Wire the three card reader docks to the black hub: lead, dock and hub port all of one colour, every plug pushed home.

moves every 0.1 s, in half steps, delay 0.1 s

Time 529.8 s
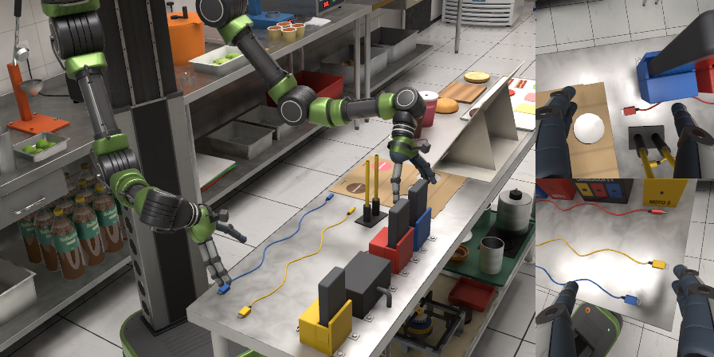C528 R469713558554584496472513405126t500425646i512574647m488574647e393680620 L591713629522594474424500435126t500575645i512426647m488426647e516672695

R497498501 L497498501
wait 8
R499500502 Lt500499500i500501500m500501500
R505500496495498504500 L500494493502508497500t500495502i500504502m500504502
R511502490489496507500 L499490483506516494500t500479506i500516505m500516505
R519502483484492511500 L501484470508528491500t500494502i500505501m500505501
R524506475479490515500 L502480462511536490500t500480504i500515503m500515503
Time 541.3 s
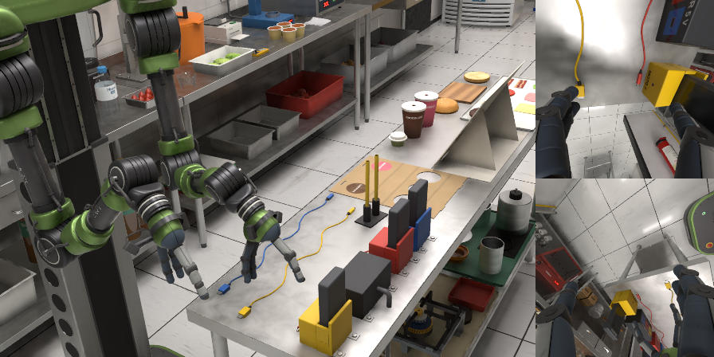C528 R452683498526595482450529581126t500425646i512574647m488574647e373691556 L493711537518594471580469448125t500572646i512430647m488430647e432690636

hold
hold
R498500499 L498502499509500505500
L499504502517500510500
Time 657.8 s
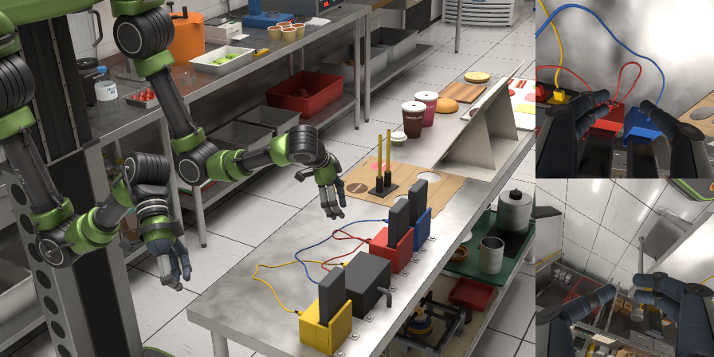C528 R449685497526595482502518598020t500481629i512518631m488518631e375690553 L539712610530595490534500594042t500530646i512471647m488471647e444687638

L535502637502476497500
L537504636502476497500
L537508636503474495500
L538512635502474492500
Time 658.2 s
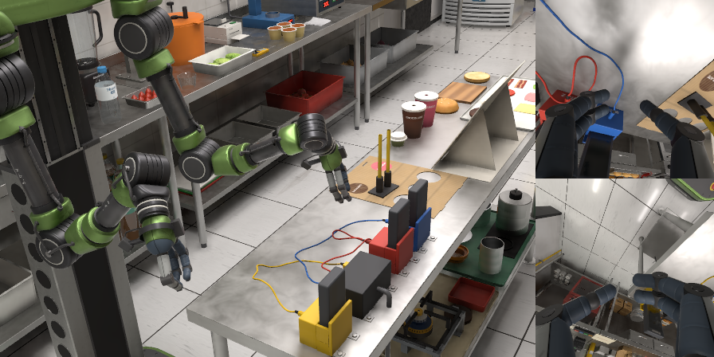C528 R449685497526595482502518598020t500481629i512518631m488518631e375690553 L545712631532594494522499598042t500530646i512471647m488471647e445688644

L538518635500472484500
L539526630500472477500
L540530624499472471500
L542534613498474468500
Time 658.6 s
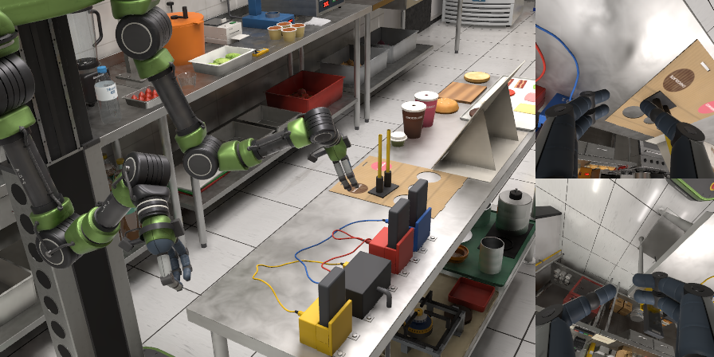C528 R449685497526595482502518598020t500481629i512518631m488518631e375690553 L552715653539592499507498600042t500530646i512471647m488471647e446688648

L546532590497480470500
L544530566498484476500
L533520538
hold
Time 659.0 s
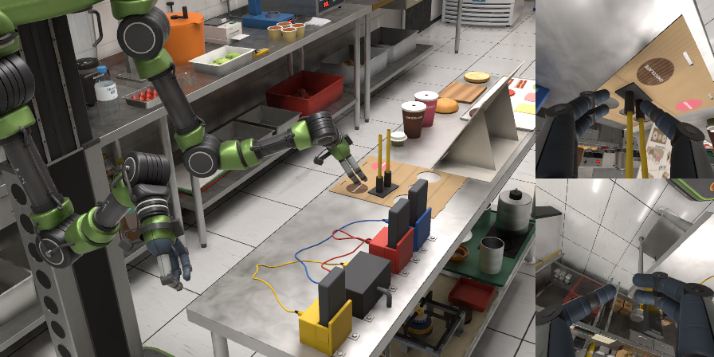C528 R449685497526595482502518598020t500481629i512518631m488518631e375690553 L559720669553585503494500600042t500530646i512471647m488471647e446688652

L506502506500498496500
hold
L497498501
hold
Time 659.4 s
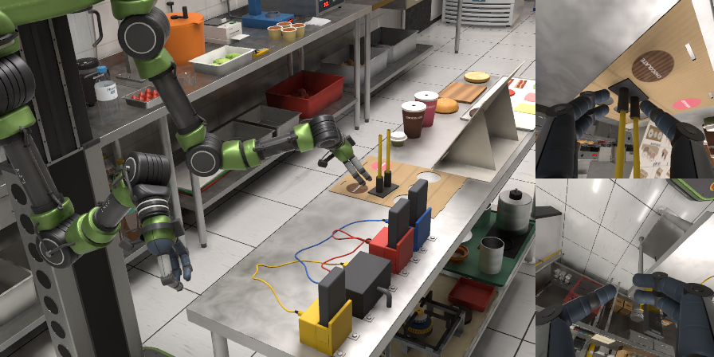C528 R449685497526595482502518598020t500481629i512518631m488518631e375690553 L562722671556583504492500600042t500530646i512471647m488471647e447688652

hold
hold
hold
L497496498
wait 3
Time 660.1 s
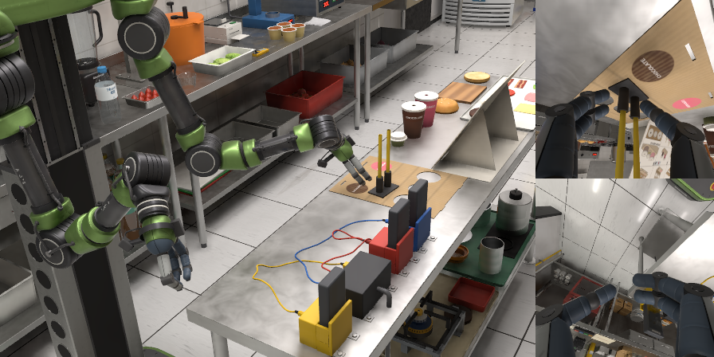C528 R449685497526595482502518598020t500481629i512518631m488518631e375690553 L562722671556583505492500600042t500530646i512471647m488471647e446688652

hold
L515504502
L533512503
L546518504
L549520504t500497500i500503500m500503500
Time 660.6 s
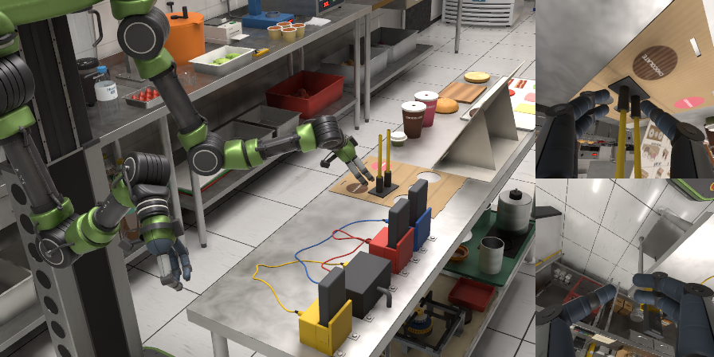C528 R449685497526595482502518598020t500481629i512518631m488518631e375690553 L565723671556583505492500600042t500530646i512471647m488471647e448687652

L545516503t500495499m500503499
L536512503t500498500m500503500
L522508502t500495498i500504499m500504499
L513504501t500501500i500501500m500500501
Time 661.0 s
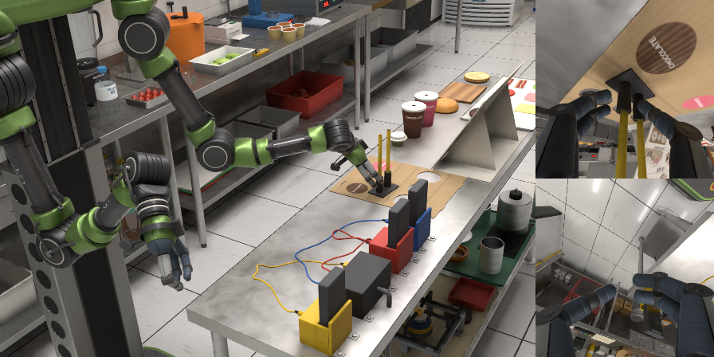C528 R449685497526595482502518598020t500481629i512518631m488518631e375690553 L572726671556583505492500600036t500527645i512474647m488474646e455685652

Li500499500
Lt500502501
hold
Lt500497500i500504500m500505499
Lt500495500m500506499
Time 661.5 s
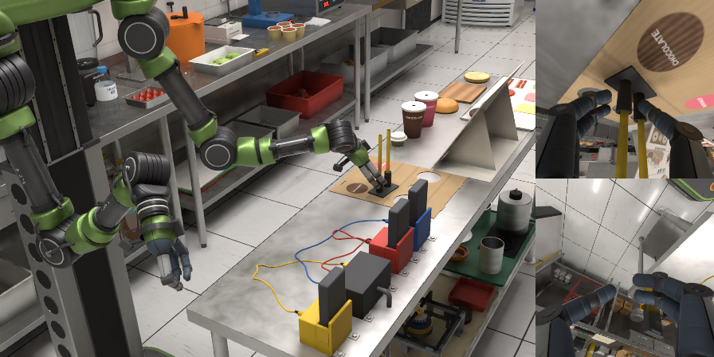C528 R449685497526595482502518598020t500481629i512518631m488518631e374690553 L573727672556583505492500600036t500527645i512474646m488474647e457684652

Li500505500m500506500
Lt500495500i500504500m500505500
L497496501t500495500i500504500m500505500
Lt500495500i500504500m500505500
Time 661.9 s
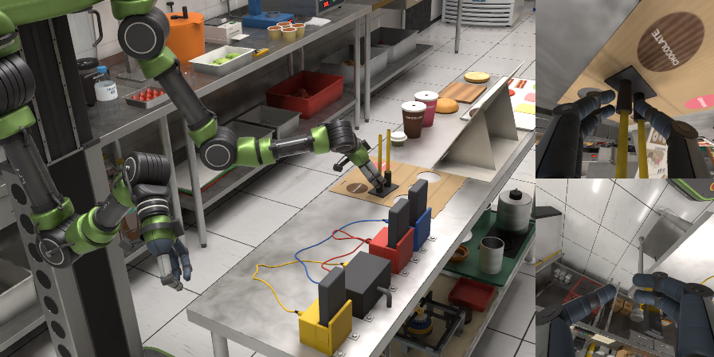C528 R449685497526595482502518598020t500481629i512518631m488518631e375690553 L573727672556583505492500600024t500521645i512479646m488480647e457684652

Lt500495500i500504500m500505500
Lt500495500i500504500m500505500
Lt500501500i500504500m500501500
Lt500501500i500504501
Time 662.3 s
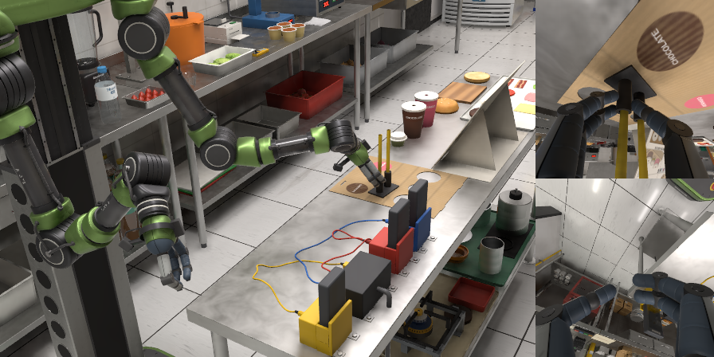C528 R449685497526595482502518598020t500481629i512518631m488518631e375690553 L573726672556583505492500600016t500517646i512484646m488484647e457684652

Li500504500m500500499
Li500505500
Lt500497499i500502499m500503499
Lt500492497i500505498m500507498
Lt500490496i500506497m500508498
Lt500490496i500507497m500508498
Lt500490496m500508497
hold
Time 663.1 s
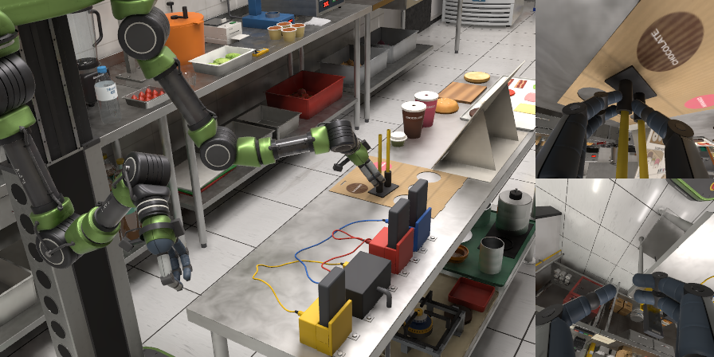C528 R449685497526595482502518598020t500481629i512518631m488518631e375690553 L573727672556583505492500600013t500516645i512488646m488485646e457684652

hold
L496490495
L494484490
L491480480
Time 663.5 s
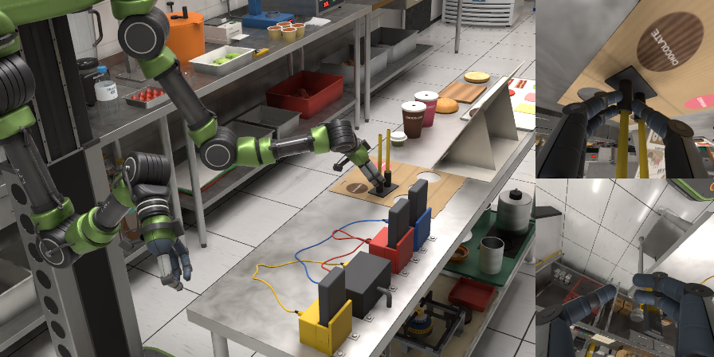C528 R449685497526595482502518598020t500481629i512518631m488518631e375690553 L573726672556583504492500600012t500516645i512488646m488485646e457684652

L487482471
L484482460
L480484451t500489496i500507497m500510496
L478486440t500488496i500508497m500511496
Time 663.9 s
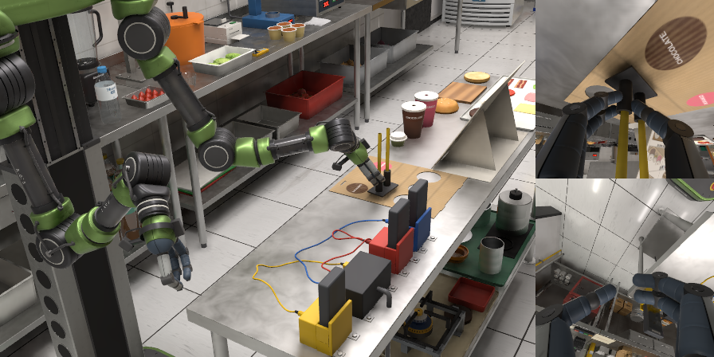C528 R449685497526595482502518598020t500481629i512518631m488518631e375690553 L572724668556583505492500600012t500516645i512488646m488485646e456684651

L474488434t500486495i500509497m500512496
L472490425t500487495
L471492420m500513495
L469494419
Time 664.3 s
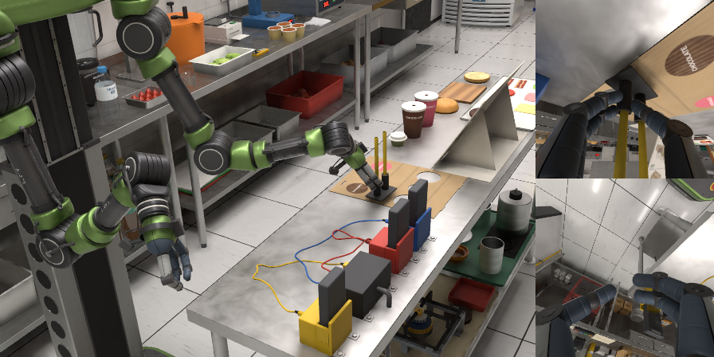C528 R449685497526595482502518598020t500481629i512518631m488518631e375690553 L569722658556583505492500600012t500515645i512489646m488485647e453685648

L470498422
L472500430
L477504437
L479506446
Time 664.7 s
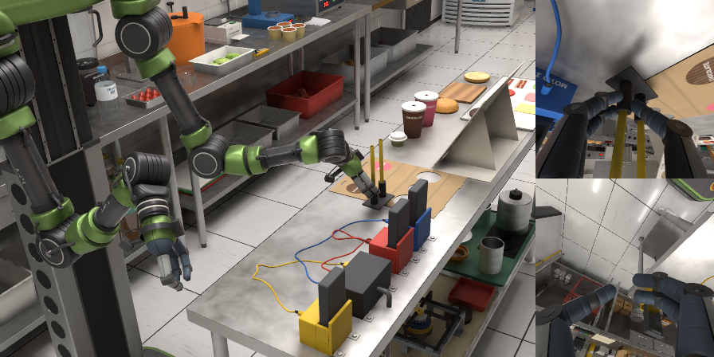C528 R449685497526595482502518598020t500481629i512518631m488518631e375690553 L564722645556583505492500600011t500515645i512489646m488485647e451686645

L483508455
L486512466
L489514475
hold
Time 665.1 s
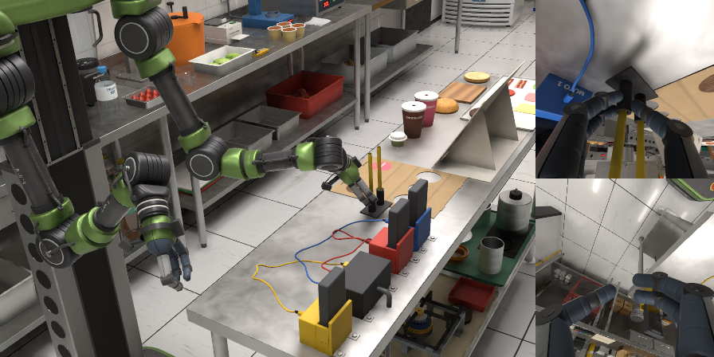C528 R449685497526595482502518598020t500481629i512518631m488518631e374690553 L562724638556583505492500600011t500515645i512489646m488485647e450686643

hold
hold
hold
L497504501
L497510501
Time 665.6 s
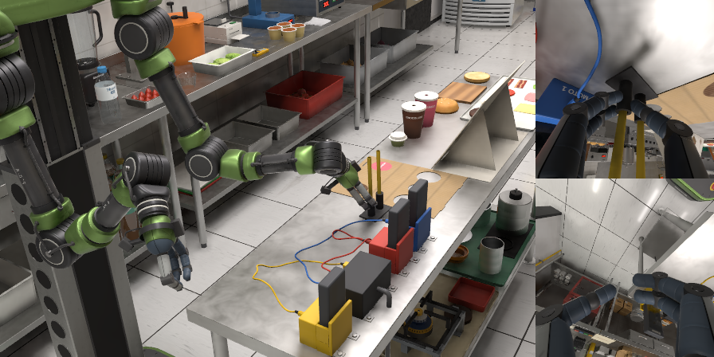C528 R449685497526595482502518598020t500481629i512518631m488518631e374690553 L561725636556583505492500600011t500515645i512489646m488485647e449686642

L497512501
L497510501
hold
hold
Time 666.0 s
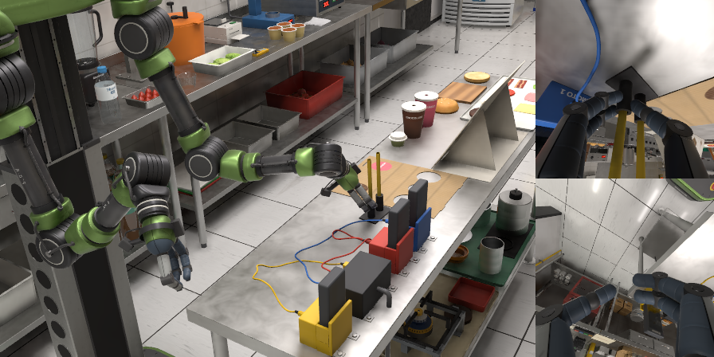C528 R449685497526595482502518598020t500481629i512518631m488518631e374690553 L561727636556583505492500600011t500515645i512489646m488485647e449686643

Lm500514494
hold
hold
Lt500494498i500504498m500507497
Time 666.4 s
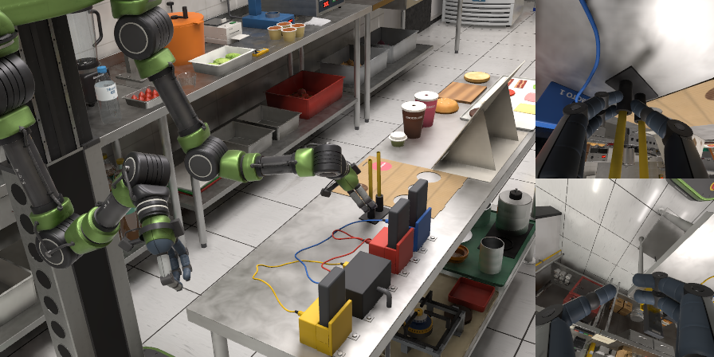C528 R449685497526595482502518598020t500481629i512518631m488518631e374690553 L561727636556583504492500600011t500515645i512489646m488485646e449686643

Lt500499500i500500501m500500501
L498500499t500501500i500498500m500498500
Lt500502500i500497500m500497500
Lt500504500i500496500m500496500
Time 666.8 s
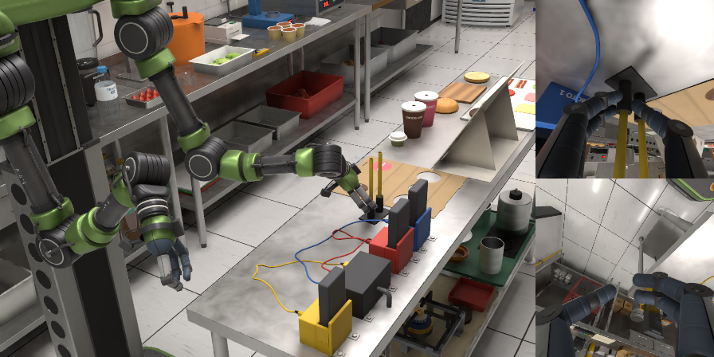C528 R449685497526595482502518598020t500481629i512518631m488518631e375690553 L561727636556583504492500600014t500517645i512488646m488484647e449686643

Lt500508500i500488500m500493500
Lt500511500i500486500m500490500
Lt500508500
hold
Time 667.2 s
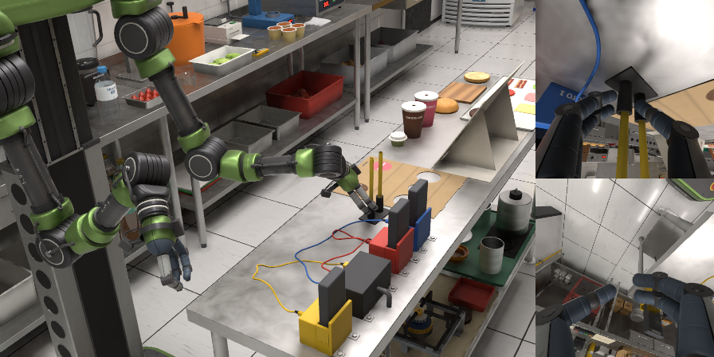C528 R449685497526595482502518598020t500481629i512518631m488518631e375690553 L561728636556583505492500600030t500524645i512479646m488477647e449686642

hold
hold
hold
L488494500
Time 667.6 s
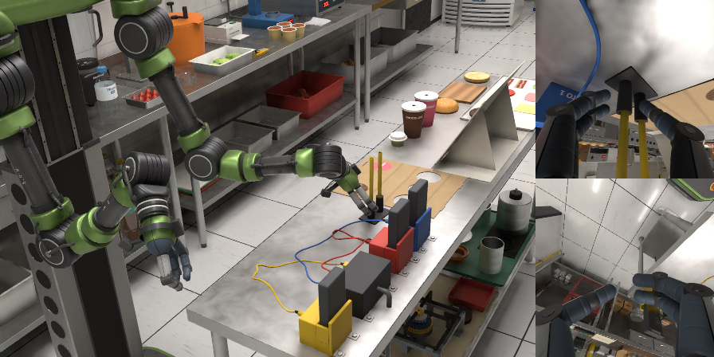C528 R449685497526595482502518598020t500481629i512518631m488518631e375690553 L561727636556583505492500600039t500529645i512473646m488472647e449686642

L474488501
L454480498
L438474495
L430470496500502504500t500505500i500495500m500495499
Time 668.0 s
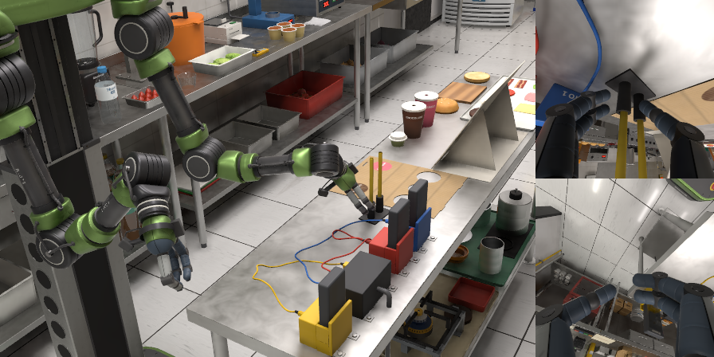C528 R449685497526595482502518598020t500481629i512518631m488518631e374690553 L558726636556583504492500600039t500529645i512472646m488472647e447687643

L432468497498506515500
L441468497496512526500m500496500
L456466499496518535500
L464462497497524536500
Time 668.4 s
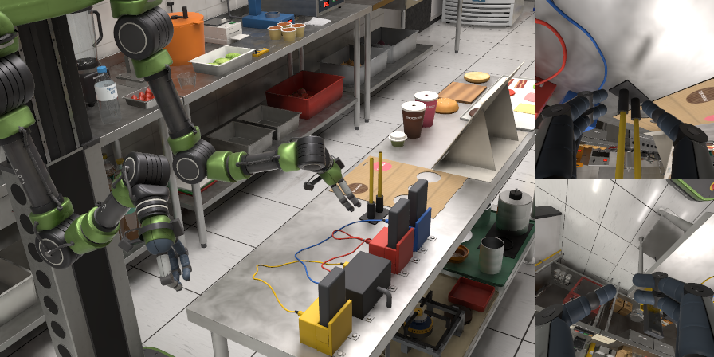C528 R449685497526595482502518598020t500481629i512518631m488518631e375690553 L548721635551586502495500600048t500533645i512468646m488468646e440689645

L469454498499532532500
L466446494505538524500
L465438493511542513500
L466436491514542504500
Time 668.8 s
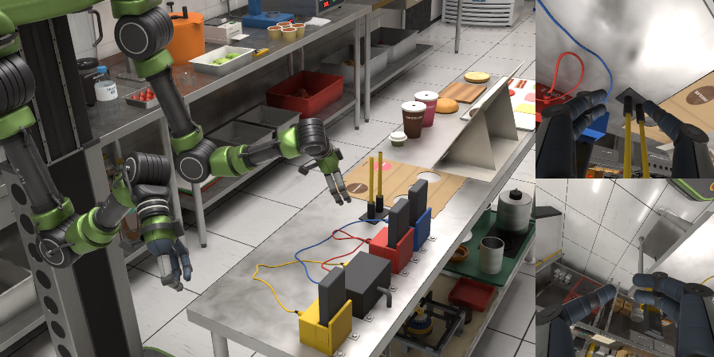C528 R449685497526595482502518598020t500481629i512518631m488518631e375690553 L542715634535594495510501599049t500533645i512468646m488467647e443689645

L470438491514542499500
L476446490513538498500
L481454493510532499500
L487466495507522500500
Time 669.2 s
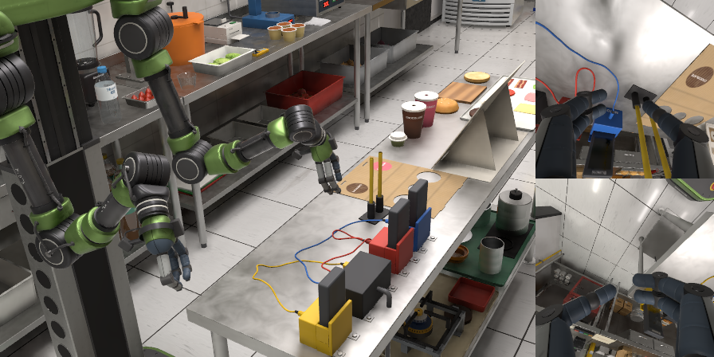C528 R449685497526595482502518598020t500481629i512518631m488518631e375690553 L538706633532595495533494594049t500533645i512468646m488467647e440689645

L492480498
hold
hold
hold
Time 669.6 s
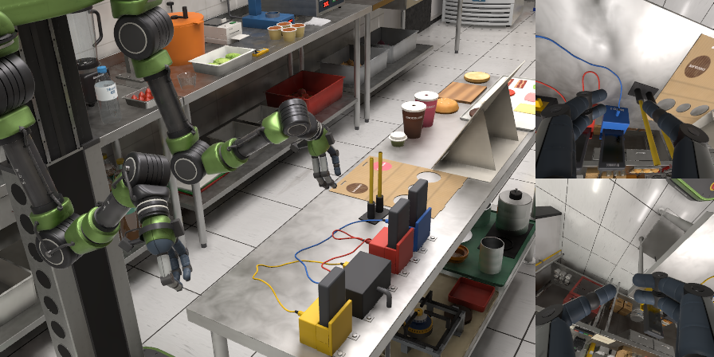C528 R449685497526595482502518598020t500481629i512518631m488518631e375690553 L536702632531595495541491591049t500533645i512468646m488467647e439690645

hold
hold
hold
hold
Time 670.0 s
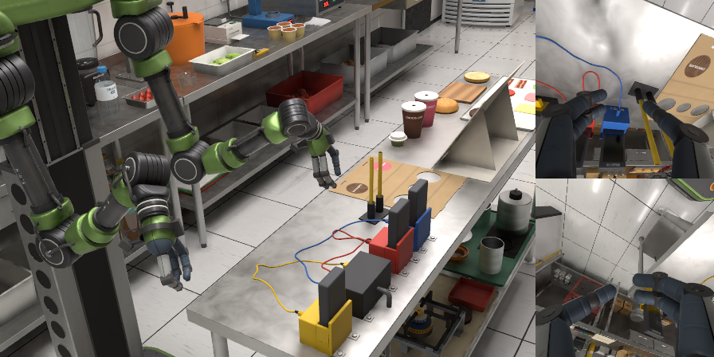C528 R449685497526595482502518598020t500481629i512518631m488518631e375690553 L536702632531595495542491591049t500533645i512468646m488467647e439690645

hold
L497498501
hold
hold
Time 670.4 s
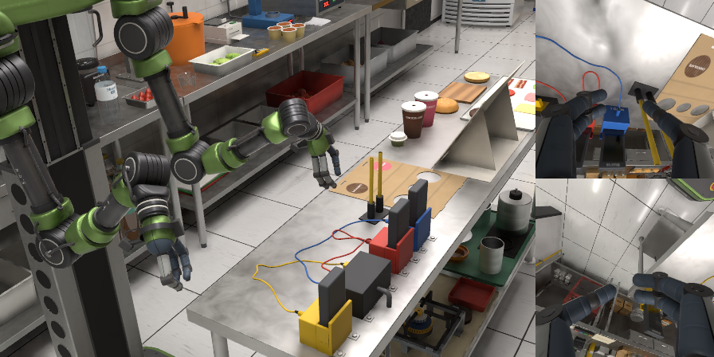C528 R449685497526595482502518598020t500481629i512518631m488518631e375690553 L536702632531595495542491591049t500533645i512468646m488467647e439690645

done
